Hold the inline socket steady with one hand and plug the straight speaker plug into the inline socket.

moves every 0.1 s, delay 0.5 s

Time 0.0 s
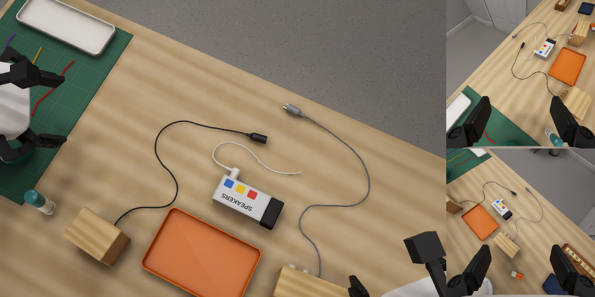C570 R550647267482578560594496533089e483613158 L438666328572568513513505401089e355588230

hold
R499503507500499500500 L506502501
R497509517501497501500 L515506502500502499500
R495517530501495501500 L528510503499504499500
R493523540502493502500 L537513505499504499500
R492526547502492502500 L543515506499505498500
R492528549502492502500 L544518506500505498500
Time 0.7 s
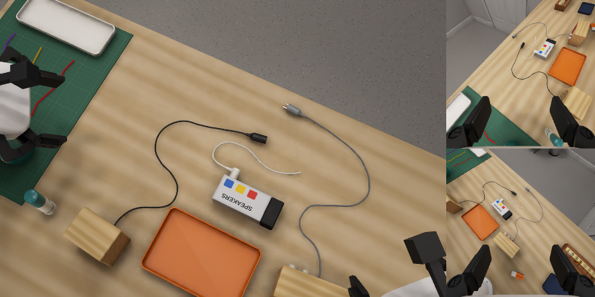C570 R550647267482578560594496533089e483613158 L438666328572568513513505401089e355588230

R492528549503492502500 L543518506500505498500
R492529548503492502500e545465551 L544518505499505498500
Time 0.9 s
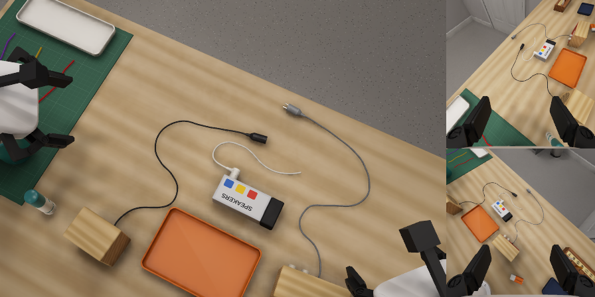C570 R549649271480577560593497536089e485611158 L442667328573568511511505401089e356586233

R492530548503491502500e541471559 L543519507499505498500
R492530548504491502500 L543519506500505497500
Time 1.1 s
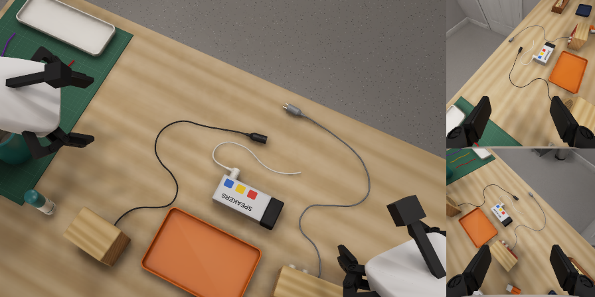C570 R548656282474576559591498542089e498598163 L452671330574567507507504400089e362582246

R492532547504491503500 L542520505500506497500
R493532547503491503460 L542521506499506497460
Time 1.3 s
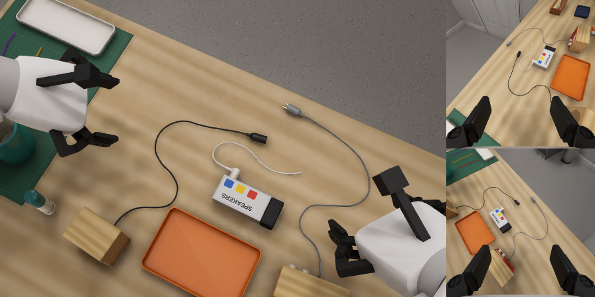C570 R546660290470575559589499546089e503594167 L459673331575566505504504400089e365581250

R493532546503490503460 L540522507499506498460
R493533546503489503460 L541523505499507497460
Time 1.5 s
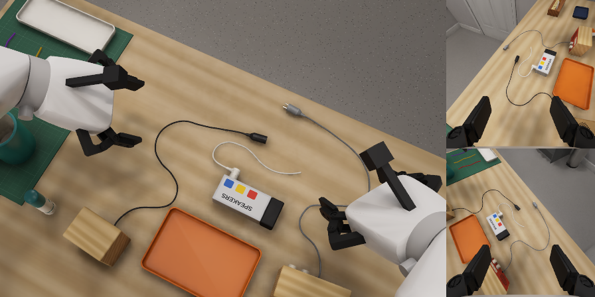C570 R545665299466574558586500552089e512586177 L467677332575566502500503400089e372580259

R493534544504489503500 L540524504499507497460
R493535543504488503460 L538525506499507497464
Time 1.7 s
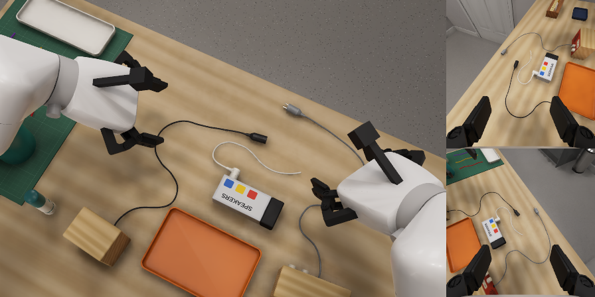C570 R543672309460572557582500557089e520582189 L476681333577564499496503400089e378581267

R493537543504488503464 L538527506499507497500
R494538541504487504500 L537529506499507497500
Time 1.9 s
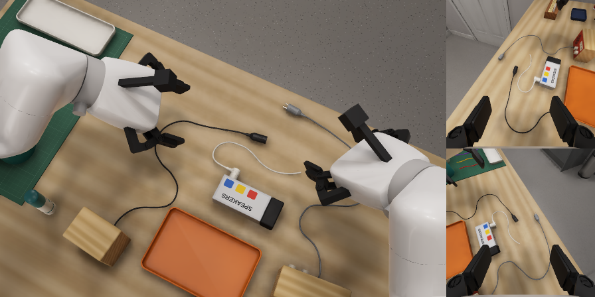C570 R542678318455570555578501563089e526580203 L484686334578563495492502400086e385583274

R494535536503488504500 L532527504499507497500
R496530529503489503500 L526523503500507497500
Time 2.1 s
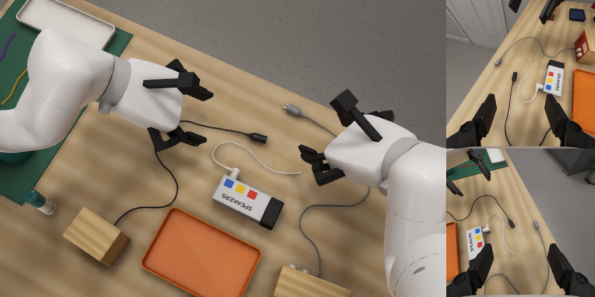C570 R540685327449569552573501569080e530581217 L493690335578561490487501401071e391587281

R497522521503492502500 L517518503500505498500
R499515513502495502500 L511512502500503499500
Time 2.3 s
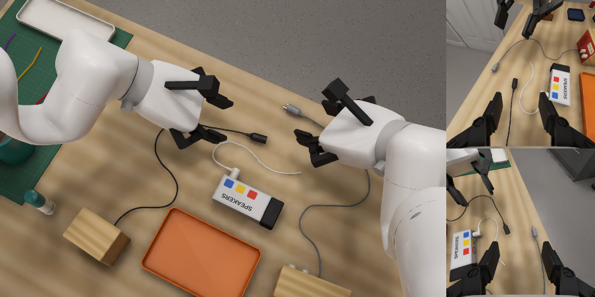C570 R539692336443566549566501575063e534585230 L501696336579560485482500402053e397591288

R499509507501497501500 L506506502500501499500
R500504504 L503503501
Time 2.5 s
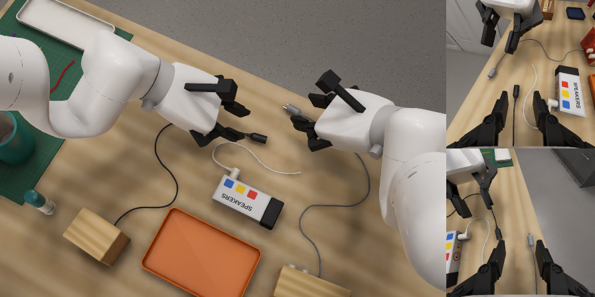C570 R537699344437564545559501581045e538591241 L508702337579558481476500403040e403597294

hold
hold
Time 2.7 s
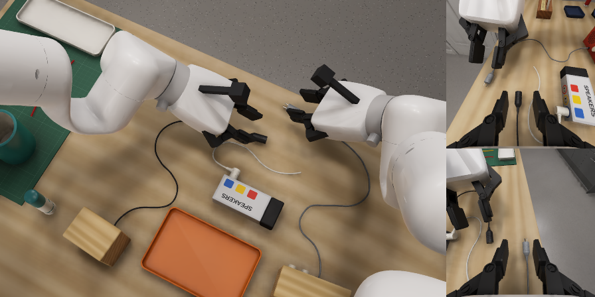C570 R536705349433562541553500585040e541598250 L513706338579557477472500404040e407603298

hold
R499501500 L500501500
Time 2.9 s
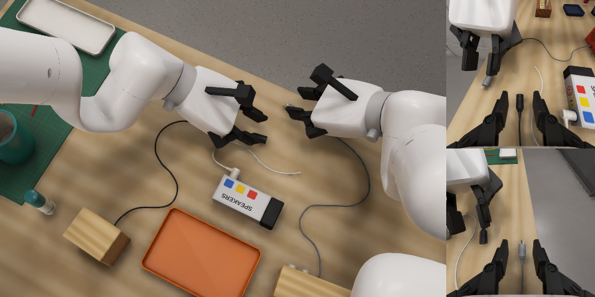C570 R536708351431560540550500586040e543602254 L515708338579556475470500405040e409606300

R499507501 L501507500
R498513502500501500487 L503513499500500500487
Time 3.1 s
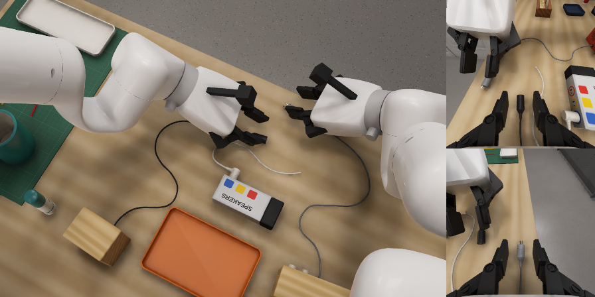C570 R536709352431560539550500587040e543603255 L515709338579556475470500405040e410607300

R498516501 L503516499
R499513501 L502513499
R501510500 L500510500
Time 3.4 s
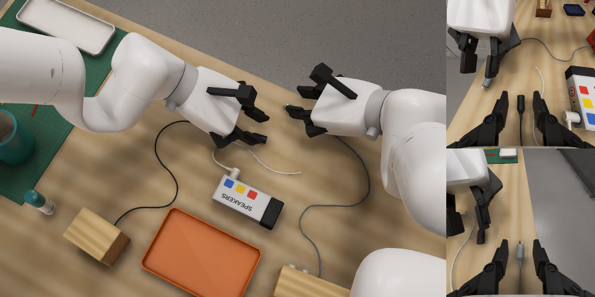C570 R536709352431560540550500587040e543603255 L515709338579556475470500405040e410607300

R501508500 L500507500
hold
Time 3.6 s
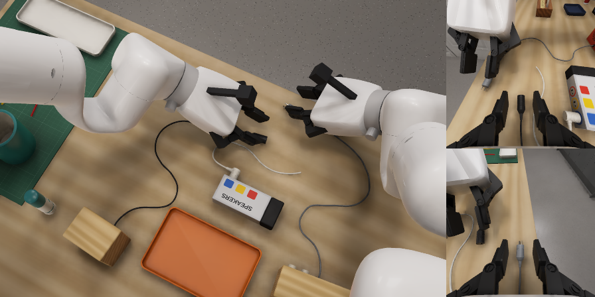C570 R536709352431560540550500587040e543604255 L515710338579556476470500405040e410607301

hold
hold
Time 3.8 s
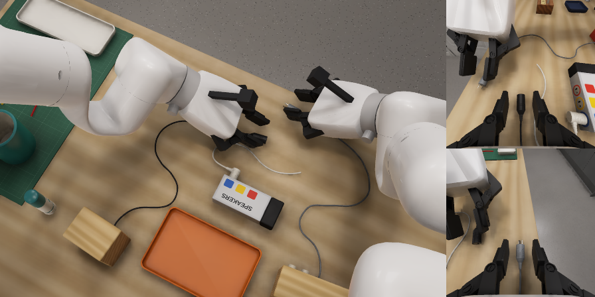C570 R535713353431560540550500586035e544605257 L516713338579556475470500405036e411609302

R500500500500500500473 L500500500500500500473
hold
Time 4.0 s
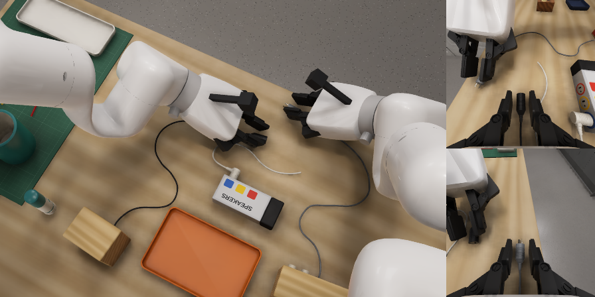C570 R535715352431560540550500586027e544607258 L516715338579556475470500405027e412611303

hold
hold
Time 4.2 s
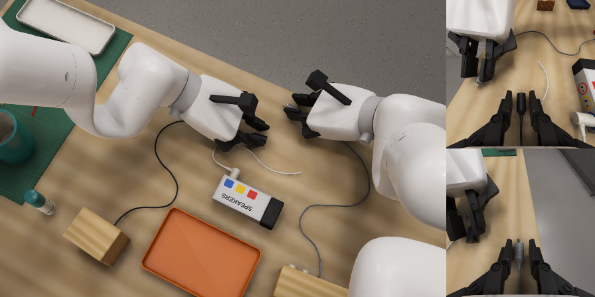C570 R535716353431560540550500586027e544607258 L516716338579556475470500405027e412611303

hold
hold
hold
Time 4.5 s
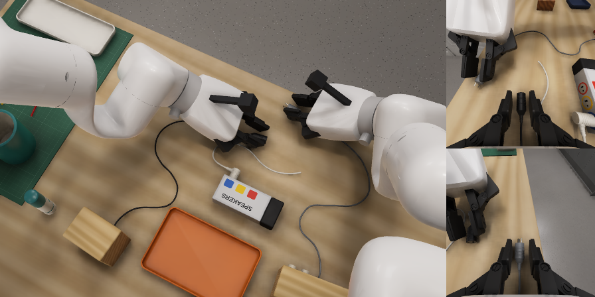C570 R535716353431560540550500586027e544607258 L516716338579556475470500405027e412611303

hold
hold
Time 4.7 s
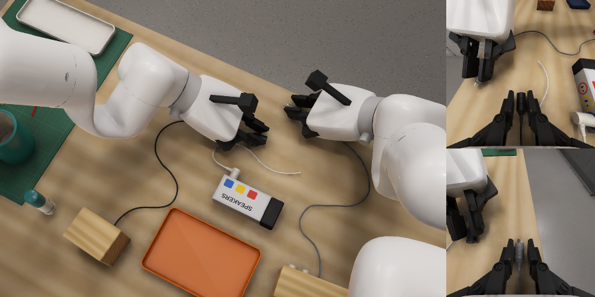C570 R535716353431560540550500586019e544607258 L516716338579556475470500405017e412611303

hold
R500495499501499499500 L499495500495500501500
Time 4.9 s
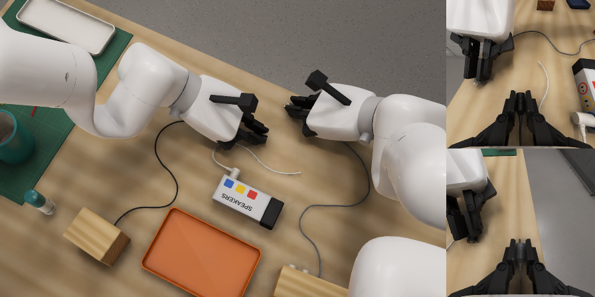C570 R535716353431560540550500586015e544607258 L516716338579556475470500405015e412611303

R500490499503499498500 L499490500491500502500
R499482499505498497500 L499483503486500503500
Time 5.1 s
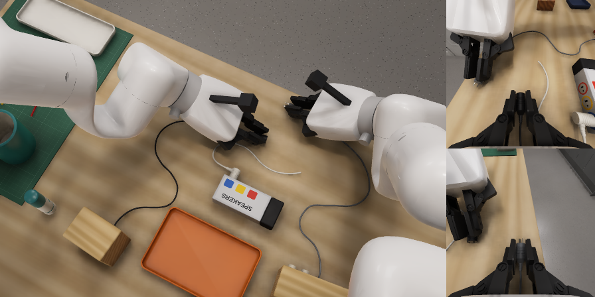C570 R535716353431560540550500586015e544607258 L516716338579556475470500405015e412611303

R498479497505497497500 L499480502483501504500
R497475496506496496500 L497477504481501504500
R497474495506496496500 L496476506481501504500
